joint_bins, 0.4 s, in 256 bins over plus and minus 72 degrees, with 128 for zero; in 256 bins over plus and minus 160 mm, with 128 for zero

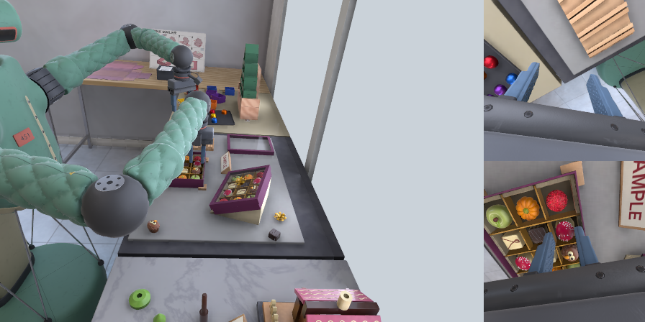R joints 93 29 -87 109 94 -94 -9, 690 16 876, 0 0 -100, 100 -1 0, 30. L joints 124 63 -112 124 -73 89 11, 607 308 960, 0 0 -100, -73 -68 0, 70. Torso joints 474. Base. Camera 745 -923 1428, 10 86 -50, 99 -6 9

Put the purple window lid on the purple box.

130 122 129 117 129 126 123 162 126 115 122 105 129 123 196 163 127 128 128 128
